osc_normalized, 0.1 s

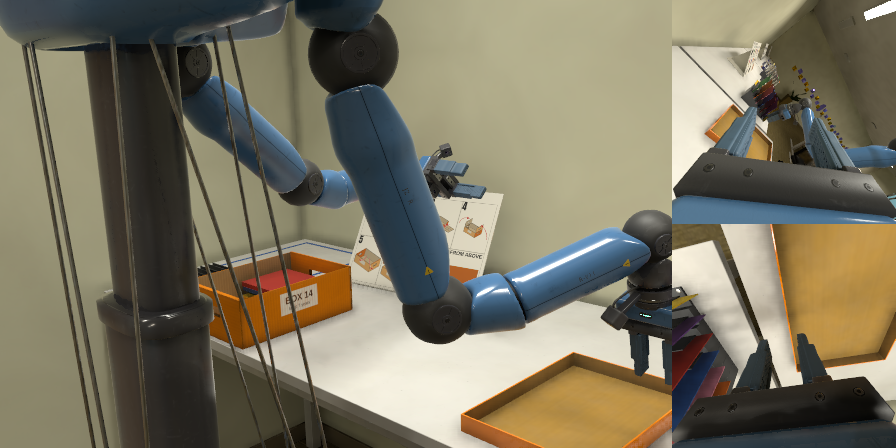R 467 -450 134, 21 0 -98, 0 100 0, 36. L 655 45 352, -5 -100 0, -71 3 70, 70. Base. Camera -568 -896 617, 65 73 -22, 74 -67 -5

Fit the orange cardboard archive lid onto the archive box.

[0.004, 0.002, -0.026, 0.007, 0.012, 0.000, 0.50, 0.000, 0.000, 0.000, 0.000, 0.000, 0.000, -0.49, 0.000, 0.000, 0.000]
